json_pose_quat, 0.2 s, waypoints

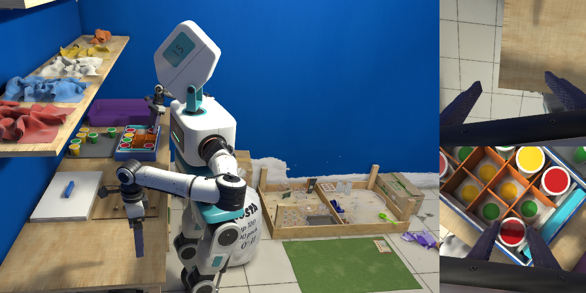R 129 -656 66, 27 8 -96, 26 -97 -1, 55. L 380 350 162, 0 0 -100, 0 -100 0, 128. Base. Camera 462 1201 956, -35 -81 -47, -93 37 5
{"right": {"position": [0.129, -0.656, 0.066], "rotation": [0.021, -0.982, -0.129, -0.139], "gripper": 0.055}, "left": {"position": [0.380, 0.350, 0.162], "rotation": [0.000, 1.000, 0.001, 0.001], "gripper": 0.128}, "base": [0.000, 0.000, 0.000]}

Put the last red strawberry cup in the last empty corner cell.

{"right": {"position": [0.129, -0.656, 0.062], "rotation": [0.019, -0.982, -0.129, -0.136], "gripper": 0.059}}
